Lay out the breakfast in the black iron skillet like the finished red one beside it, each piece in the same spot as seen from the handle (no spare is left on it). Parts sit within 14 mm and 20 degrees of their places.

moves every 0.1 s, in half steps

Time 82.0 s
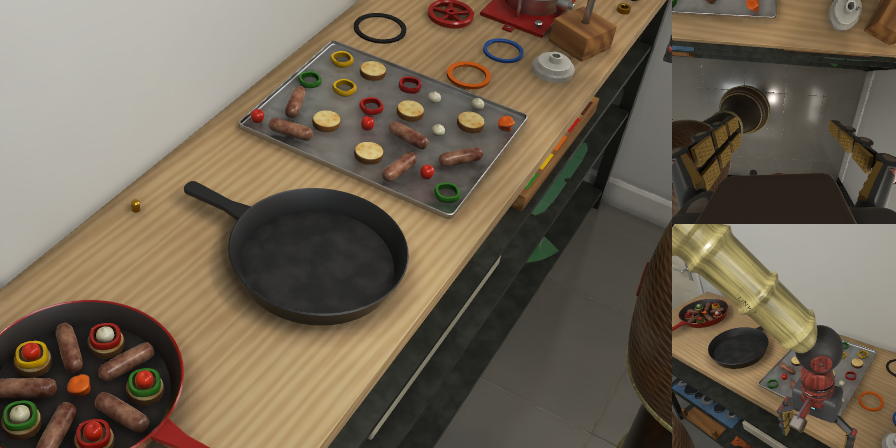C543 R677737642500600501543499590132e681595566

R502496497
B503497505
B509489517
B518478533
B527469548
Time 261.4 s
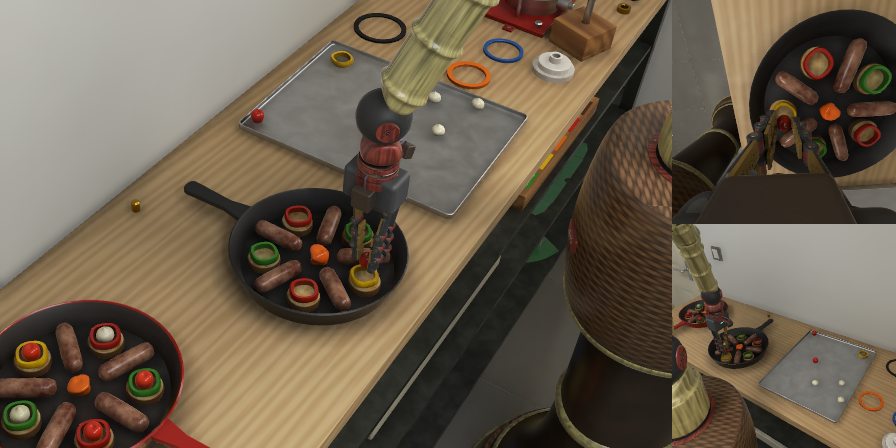C543 R533781541500600500416500554024e586622547

R502528501
R502524501
R502514501499500502510
R503504502500500500509
hold
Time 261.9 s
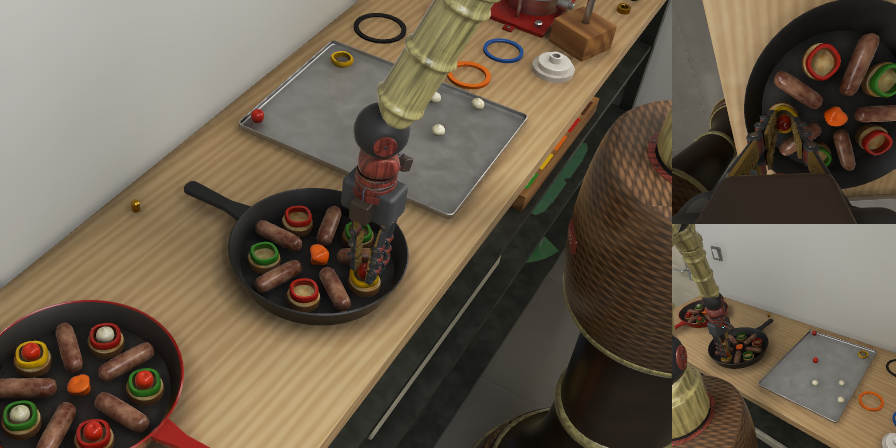C543 R533788541500600500416500554024e583626546

hold
hold
hold
hold
R502488501
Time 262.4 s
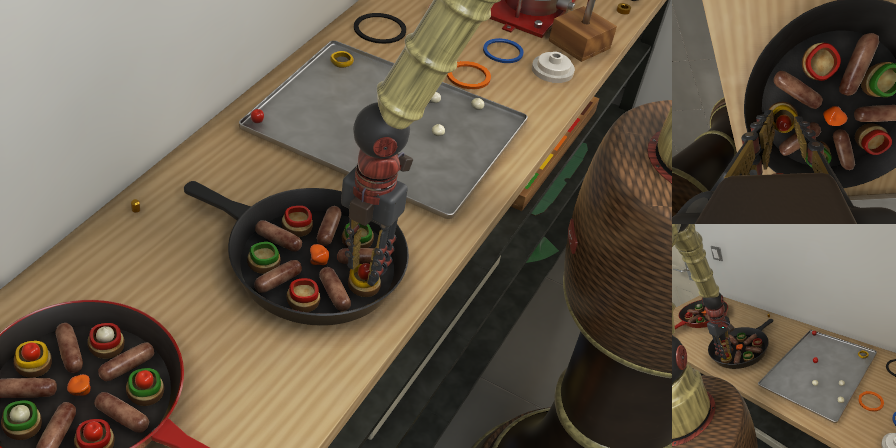C543 R533787541500600500416500554033e583626546

R502476504499500502507
R507462516
R515456534
R523462563
R533476589
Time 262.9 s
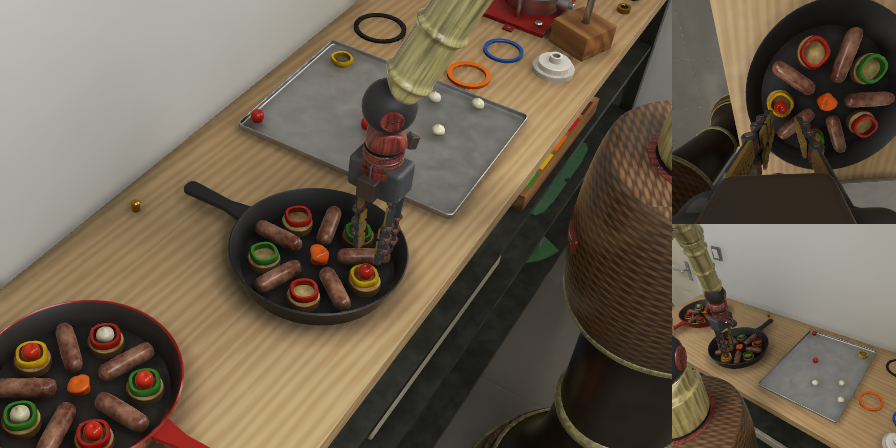C543 R535779548499600500416499554036e589619551

R537486601
R536492603
R539494602501500498500
R539496602
R538498604
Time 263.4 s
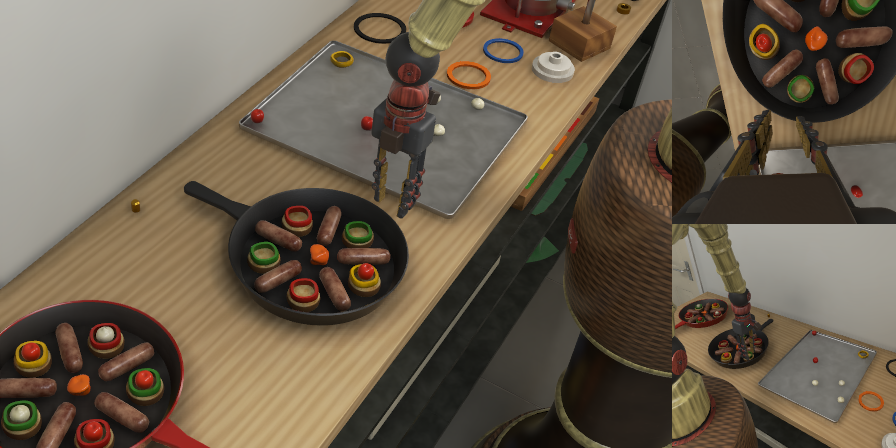C543 R545777575500600499416500554040e594616567

R538498604
R541498603
R539498602
R539498602
R538498604
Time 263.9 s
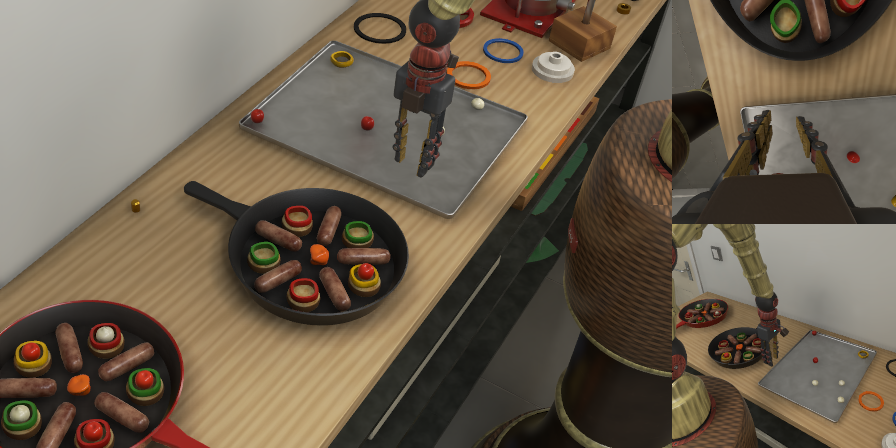C543 R555777600500600499416500554040e600615584

R538498604
R537500601
R537500601
R537502601
R535506593
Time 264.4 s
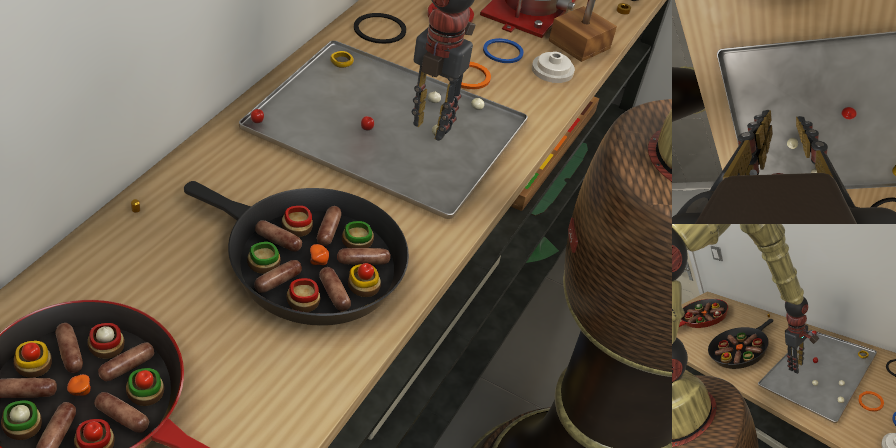C543 R566778631500600499416500554040e606617600

R530510583
R524514565502500501500
R520518549
R513518529
R506514513
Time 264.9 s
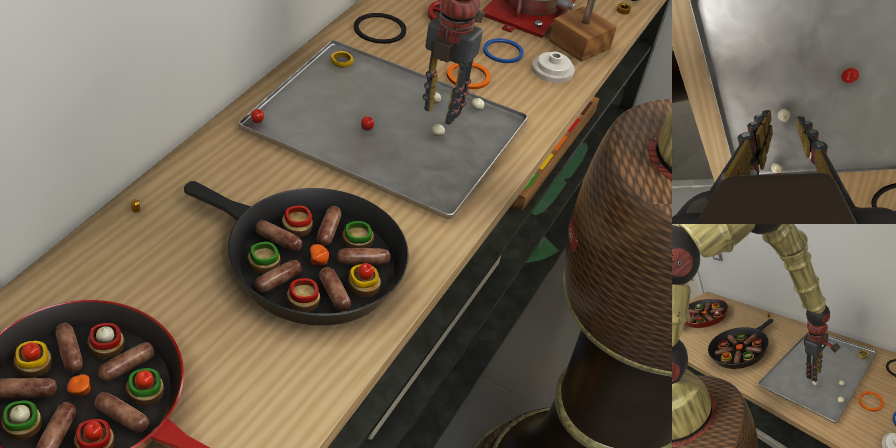C543 R572783648499600499416500554040e609623610

R503508502
hold
R501496498
hold
hold
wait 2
